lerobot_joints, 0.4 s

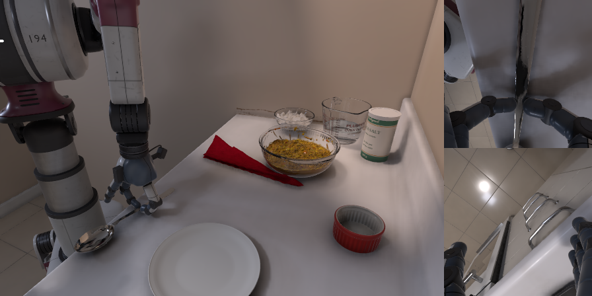R joints 114 10 34 88 -54 -45 -40, 544 -121 53, 0 0 -100, 0 100 0, 126, tips 0 -75 145, 23 74 147, 0 74 147, -23 74 147. L joints 125 5 2 129 -12 5 -135, 365 225 8, 2 -9 -100, 80 59 -4, 6, tips 0 15 128, 23 -92 138, 0 -9 130, -23 -92 138. Torso joints 311. Camera 918 251 426, -84 28 -46, 33 94 -4
{"right_j1.pos": 113.8, "right_j2.pos": 10.2, "right_j3.pos": 33.6, "right_j4.pos": 88.1, "right_j5.pos": -53.6, "right_j6.pos": -44.7, "right_j7.pos": -40.1, "right_grip.pos": 100, "right_thumb_x.pos": 0.0, "right_thumb_y.pos": -75.3, "right_thumb_z.pos": 145.1, "right_index_x.pos": 23.0, "right_index_y.pos": 73.6, "right_index_z.pos": 146.7, "right_middle_x.pos": 0.0, "right_middle_y.pos": 73.6, "right_middle_z.pos": 146.7, "right_ring_x.pos": -23.0, "right_ring_y.pos": 73.6, "right_ring_z.pos": 146.7, "left_j1.pos": 125.2, "left_j2.pos": 4.9, "left_j3.pos": 1.8, "left_j4.pos": 128.6, "left_j5.pos": -11.6, "left_j6.pos": 4.6, "left_j7.pos": -134.9, "left_grip.pos": 5, "left_thumb_x.pos": 0.0, "left_thumb_y.pos": 14.8, "left_thumb_z.pos": 128.3, "left_index_x.pos": 23.0, "left_index_y.pos": -92.4, "left_index_z.pos": 137.6, "left_middle_x.pos": 0.0, "left_middle_y.pos": -9.3, "left_middle_z.pos": 129.7, "left_ring_x.pos": -23.0, "left_ring_y.pos": -92.4, "left_ring_z.pos": 137.6, "t1.pos": 311.0}

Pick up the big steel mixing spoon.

{"right_j1.pos": 113.8, "right_j2.pos": 10.2, "right_j3.pos": 33.6, "right_j4.pos": 88.1, "right_j5.pos": -53.6, "right_j6.pos": -44.7, "right_j7.pos": -40.0, "right_grip.pos": 100, "right_thumb_x.pos": 0.0, "right_thumb_y.pos": -75.3, "right_thumb_z.pos": 145.1, "right_index_x.pos": 23.0, "right_index_y.pos": 73.6, "right_index_z.pos": 146.8, "right_middle_x.pos": 0.0, "right_middle_y.pos": 73.6, "right_middle_z.pos": 146.8, "right_ring_x.pos": -23.0, "right_ring_y.pos": 73.6, "right_ring_z.pos": 146.8, "left_j1.pos": 126.5, "left_j2.pos": 5.0, "left_j3.pos": 1.8, "left_j4.pos": 129.4, "left_j5.pos": -11.8, "left_j6.pos": 4.4, "left_j7.pos": -134.8, "left_grip.pos": 0, "left_thumb_x.pos": 0.0, "left_thumb_y.pos": 11.9, "left_thumb_z.pos": 127.0, "left_index_x.pos": 23.0, "left_index_y.pos": -94.2, "left_index_z.pos": 136.1, "left_middle_x.pos": 0.0, "left_middle_y.pos": -4.8, "left_middle_z.pos": 127.7, "left_ring_x.pos": -23.0, "left_ring_y.pos": -94.2, "left_ring_z.pos": 136.1, "t1.pos": 311.0}
